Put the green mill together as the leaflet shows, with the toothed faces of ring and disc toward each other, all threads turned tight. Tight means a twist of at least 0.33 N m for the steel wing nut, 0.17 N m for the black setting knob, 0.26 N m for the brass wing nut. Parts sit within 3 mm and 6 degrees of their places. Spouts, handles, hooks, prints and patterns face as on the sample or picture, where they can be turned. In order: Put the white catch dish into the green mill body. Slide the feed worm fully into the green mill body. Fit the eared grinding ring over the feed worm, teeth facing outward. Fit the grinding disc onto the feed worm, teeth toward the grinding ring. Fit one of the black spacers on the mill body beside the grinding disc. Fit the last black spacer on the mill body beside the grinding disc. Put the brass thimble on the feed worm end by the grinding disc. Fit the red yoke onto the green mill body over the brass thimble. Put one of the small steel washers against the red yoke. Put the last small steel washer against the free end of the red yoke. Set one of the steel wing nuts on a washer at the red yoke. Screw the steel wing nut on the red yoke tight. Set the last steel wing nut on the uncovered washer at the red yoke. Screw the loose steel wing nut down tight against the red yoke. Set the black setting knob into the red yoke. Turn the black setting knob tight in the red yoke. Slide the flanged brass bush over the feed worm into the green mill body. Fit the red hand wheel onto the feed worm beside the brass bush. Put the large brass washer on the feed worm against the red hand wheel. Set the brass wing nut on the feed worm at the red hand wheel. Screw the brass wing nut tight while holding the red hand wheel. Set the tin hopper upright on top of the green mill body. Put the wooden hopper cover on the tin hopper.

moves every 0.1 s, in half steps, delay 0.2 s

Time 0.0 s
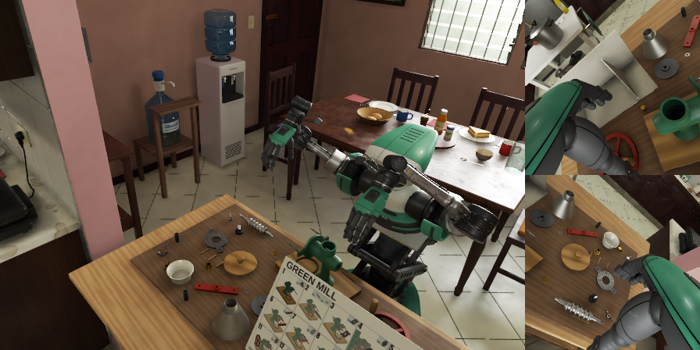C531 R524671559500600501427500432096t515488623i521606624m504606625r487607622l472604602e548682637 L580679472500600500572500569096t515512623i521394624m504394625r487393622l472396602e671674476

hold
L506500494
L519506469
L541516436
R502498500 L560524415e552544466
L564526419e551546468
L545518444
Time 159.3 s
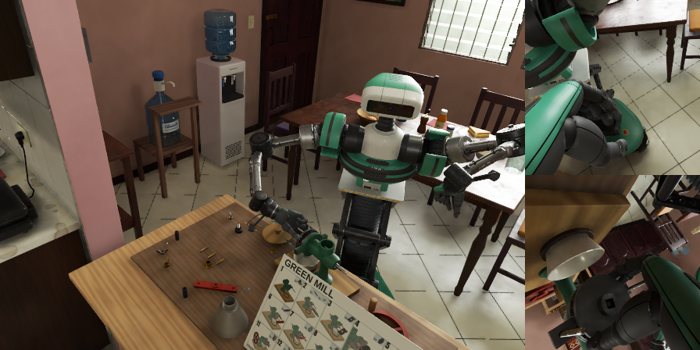C531 R547719504556502417569555548084t517496625i524595625m506594625r490543556l478542551e506685615 L667681502528596494488497401026t515474625i524433625m506433625r490460566l479461559e713627528

hold
hold
hold
R502496502
hold
R502496502
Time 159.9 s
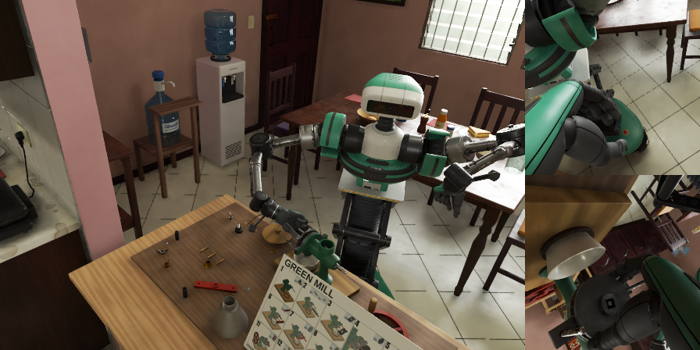C531 R547719504556502417569555548084t516496625i524595625m506594625r490543556l478542551e506685614 L667681502528596494488497401026t515474625i524433625m506433625r490460566l479461559e713627528

hold
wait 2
R504498496498498498500
R508498490
R510498490
R508496492
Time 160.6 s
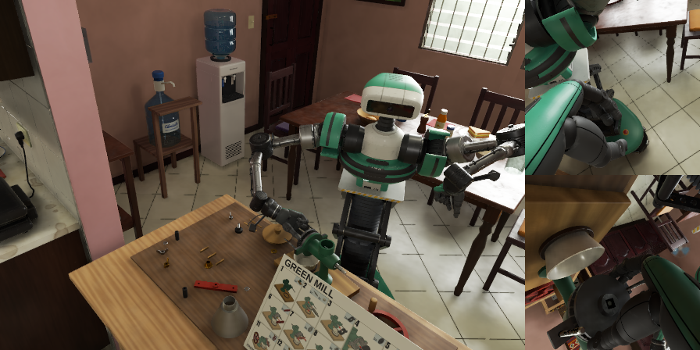C531 R548719503556501417569555548084t516496625i524595625m506594625r490543556l478542551e506685613 L667681502528596494488497401026t515474625i524433625m506433625r490460566l479461559e713627528

hold
hold
R502498500
hold
hold
hold
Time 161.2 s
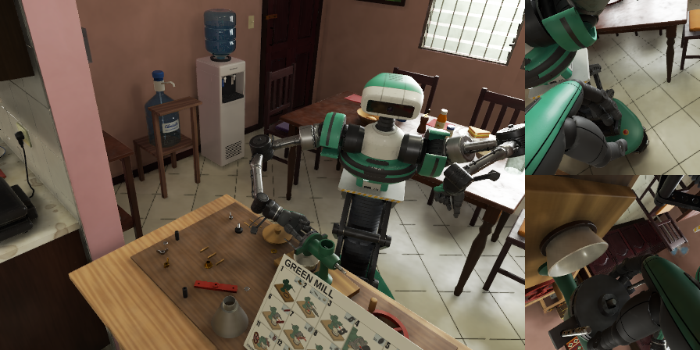C531 R549719502556501417569555548084t516496625i524595625m506594625r490543556l478542551e506686612 L667681502528596494488497401026t515474625i524433625m506433625r490460566l479461559e713627528

R500498502t498512502i499492501m500493500
Rt500501500i500500501m500499500
Rt500499500i500501500m500501500
Rt500499500i500501500m500502500
Rt499498500i500501500m500502500
Rt499498500i500502500m500503500
hold
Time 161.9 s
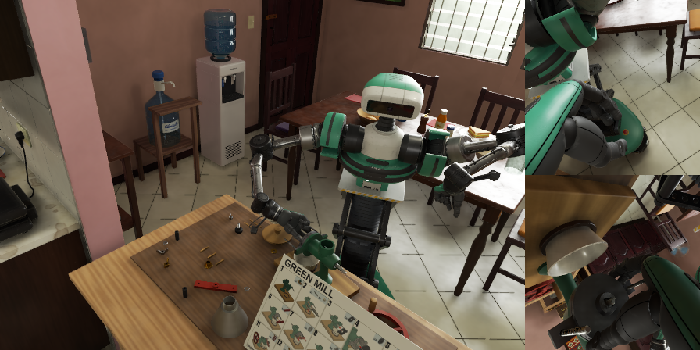C531 R549718502556501417569555548090t516493625i525598625m507597625r490543556l478542551e506686612 L667681502528596494488497401026t515474625i524433625m506433625r490460566l479461559e713627528

Ri499504500m500505500r500498504l500499501
Rl501497503
R500500500r500498507l501498505
Rl500499503
Rl500500502
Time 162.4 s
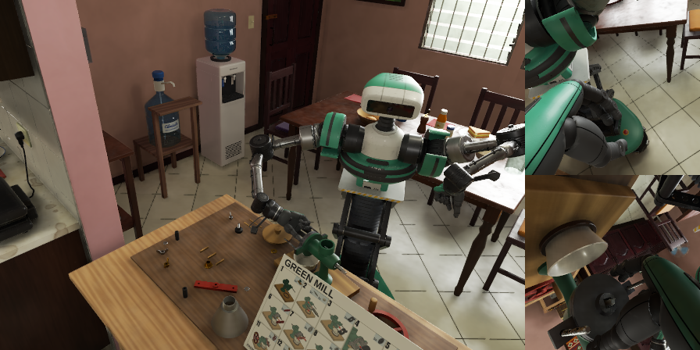C531 R549719502556501417569555548096t516492624i524602625m507602625r490541560l479539554e506686612 L667681502528596494488497401026t515474625i524433625m506433625r490460566l479461559e713627528

Rr500500502l500500502
R494500508r500500502
R483500525
R472498541r500500502l500500502
R464498552
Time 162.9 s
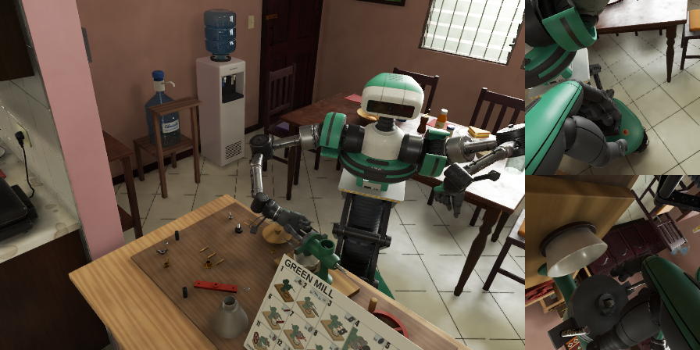C531 R547719505556501417569555548096t516492624i524602625m507602625r490541565l478539558e506685614 L667681502528596494488497401026t515474625i524433625m506433625r490460566l479461559e713627528

R461500556500498500500
R456500554500496502500
R450500544500492508500t499507500i500495500m500494500
R441500531501484518500t499513500i500489500m500489500
R437502519499480524500t500513500i500489500m500488500
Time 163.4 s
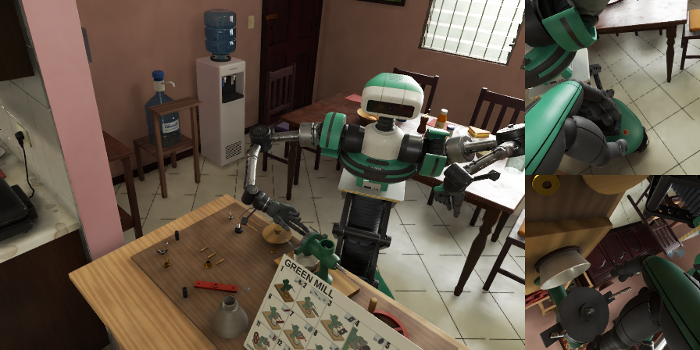C531 R535719518559504420565557550088t515496624i524598626m507599625r490541566l478539559e505679624 L667681502528596494488497401026t515474625i524433625m506433625r490460566l479461559e713627528

R437502513499476528500t500512500i500490499m500488500
R434502509501476530500t500513500i500489500m500488500e499504468
R434502509501476530500t500513500i500489500m500488500e498502464
R434502509501476530500t500511500i500488500m500488500e498500460
R436502509501474530500t500509500i500488500m500489500
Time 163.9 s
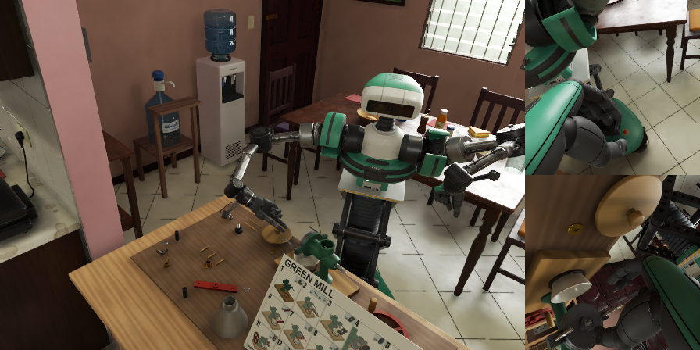C531 R520720522571518432540569560052t515515624i524582626m507581625r490541566l478539559e505679618 L667681502528596494488497401026t515474625i524433625m506433625r490460566l479461559e713627528

R436502507499474530500t500504499i500497499m500497499r500500499l501500500
R436502507499476530500t500498500i500499500m500499500r500499500
R436502507499476530500t500498500i500499500m499500500
R438502509501476530500t501508499i499494500m499494499r500500499l500500499
R438502509501476530500t500501500i500499500m500498500r499500500l500500501
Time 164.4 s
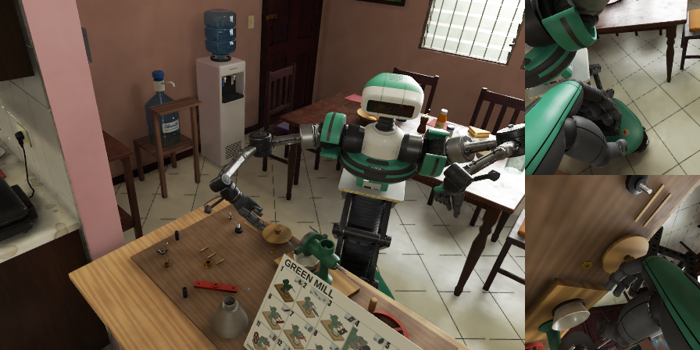C531 R504722525577538449506575565038t515520624i524573625m506573625r490540566l479539559e505679608 L667681502528596494487497401026t515474625i524433625m506433625r490460566l479461559e713627528

R438502509499476532500t500504500i500498500m500498500l500500501
R438502507499474532500t501511498i500494499m500495499r500500498l500500499
R438502507499476530500t500502500i500498500m500499500r500501500l500500499
R440502507501476530500t500497501i500502501m500502501r500500501l500500501
R438504509501476532500l500500501
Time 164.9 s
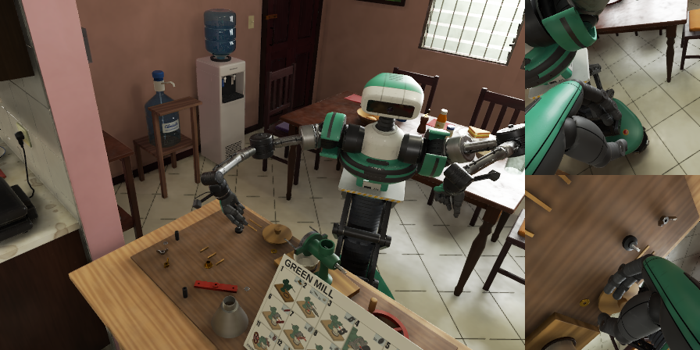C531 R486723528573560467470572562023t516529623i523567625m506567624r490540565l479539559e506677600 L667681502528596494488497401026t515474625i524433625m506433625r490460566l479461559e713627528

R440504507499474532500i500502500
R438504509499474530500
R440502509499476530500
R440502509499476532500e498486500
R440504509499476532500e498488506
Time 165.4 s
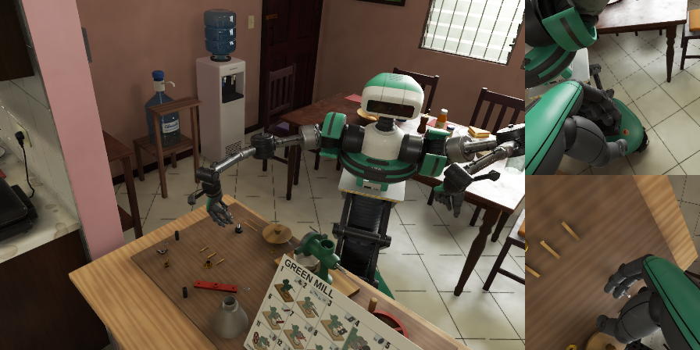C531 R471725531562576481442561554031t515524625i523570625m506570626r490540566l478539560e507675597 L667681502528596494488497401026t515474625i524433625m506433625r490460566l479461559e713627528

R440504509499474532500e496490506
R440504509499474530500
R438502509499476530500
R440504511499476530500
R441504513499476532500
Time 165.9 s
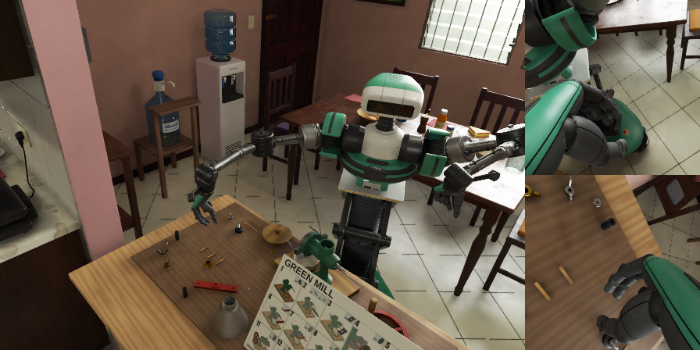C531 R455726534542590492417542538031t515524625i523570625m506570626r490540566l478539560e506673598 L667681502528596494488497401026t515474625i524433625m506433625r490460566l479461559e713627528

R443506513499476532500
R441504513499476530500
R442506511499476530500
R443506513499476530500
R446506511499478528500
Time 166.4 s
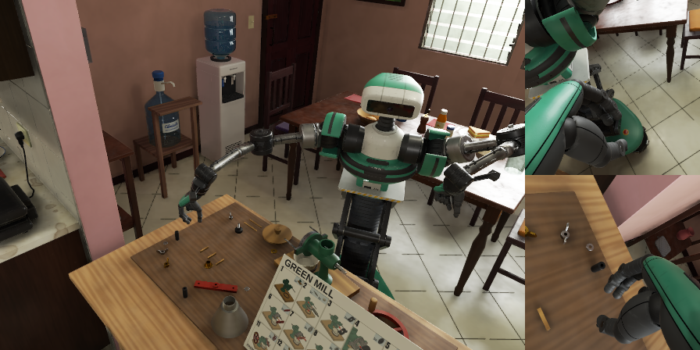C531 R438727537518598499403517518031t515524625i523570625m506570626r490540566l478539560e505673603 L667681502528596494488497401026t515474625i524433625m506433625r490460566l479461559e713627528

R454502510499482524500
R468502507499486516500
hold
hold
hold
